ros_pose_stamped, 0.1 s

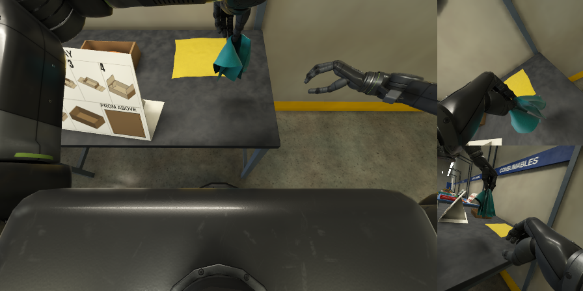R 463 -319 152, 10 71 -70, 65 49 59, 23, tips 15 28 125, 21 66 126, 4 66 126, -13 67 121, -28 69 109. L 512 -47 292, 18 2 -98, -98 -8 -18, 0, tips 15 -38 125, 21 -51 126, 3 -51 126, -13 -47 122, -28 -49 109. Base. Head 0 66. Camera 60 -3 573, 39 0 -92, 0 -100 0
right_pose: {position: {x: 0.4630, y: -0.3185, z: 0.1522}, orientation: {x: -0.337, y: -0.858, z: -0.377, w: 0.091}}
right_gripper: {position: 0.0228}
right_thumb: {thumb_x: 0.0145, thumb_y: 0.0282, thumb_z: 0.1246}
right_index: {index_x: 0.0210, index_y: 0.0661, index_z: 0.1255}
right_middle: {middle_x: 0.0037, middle_y: 0.0660, middle_z: 0.1257}
right_ring: {ring_x: -0.0127, ring_y: 0.0669, ring_z: 0.1214}
right_little: {little_x: -0.0276, little_y: 0.0691, little_z: 0.1095}
left_pose: {position: {x: 0.5124, y: -0.0473, z: 0.2924}, orientation: {x: -0.732, y: 0.676, z: -0.059, w: 0.066}}
left_gripper: {position: 0.0000}
left_thumb: {thumb_x: 0.0149, thumb_y: -0.0376, thumb_z: 0.1246}
left_index: {index_x: 0.0211, index_y: -0.0505, index_z: 0.1257}
left_middle: {middle_x: 0.0034, middle_y: -0.0511, middle_z: 0.1257}
left_ring: {ring_x: -0.0130, ring_y: -0.0469, ring_z: 0.1217}
left_little: {little_x: -0.0280, little_y: -0.0487, little_z: 0.1094}
base: {forward: 0.0000, left: 0.0000, turn_left: 0.000}
head: {pan: 0.001, tilt: 1.152}

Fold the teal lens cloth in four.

right_pose: {position: {x: 0.4595, y: -0.3033, z: 0.1502}, orientation: {x: -0.368, y: -0.820, z: -0.414, w: 0.145}}
right_gripper: {position: 0.0236}
right_thumb: {thumb_x: 0.0145, thumb_y: 0.0272, thumb_z: 0.1248}
right_index: {index_x: 0.0210, index_y: 0.0662, index_z: 0.1256}
right_middle: {middle_x: 0.0037, middle_y: 0.0660, middle_z: 0.1258}
right_ring: {ring_x: -0.0128, ring_y: 0.0669, ring_z: 0.1214}
right_little: {little_x: -0.0277, little_y: 0.0690, little_z: 0.1095}
left_pose: {position: {x: 0.5126, y: -0.0473, z: 0.2924}, orientation: {x: -0.732, y: 0.676, z: -0.059, w: 0.066}}
left_thumb: {thumb_x: 0.0211, thumb_y: -0.0799, thumb_z: 0.1000}
left_index: {index_x: 0.0180, index_y: -0.0253, index_z: 0.1133}
left_middle: {middle_x: 0.0051, middle_y: -0.0389, middle_z: 0.1191}
left_ring: {ring_x: -0.0130, ring_y: -0.0476, ring_z: 0.1216}
left_little: {little_x: -0.0279, little_y: -0.0495, little_z: 0.1094}
base: {forward: 0.0000, left: -0.0002, turn_left: 0.000}
